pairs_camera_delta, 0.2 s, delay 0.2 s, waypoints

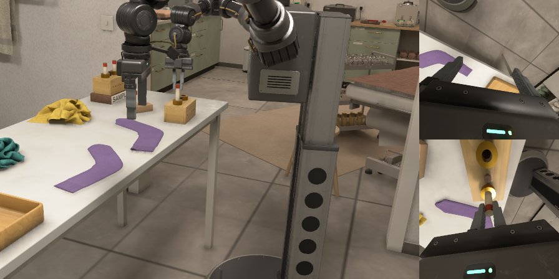R -131 -217 1915, -6 99 14, 100 6 -3, 17. L -176 -79 1126, -5 94 34, -7 34 -94, 110. Base. Camera 601, 5 -94 -34

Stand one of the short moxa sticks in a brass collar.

R: position x=+0 y=+17 z=+7 rotation rx=-0.4 ry=+0.1 rz=+0.1 grip=+15 | L: position x=+0 y=+0 z=+1 | base forward=+0 left=+0 turn_left=+0.0
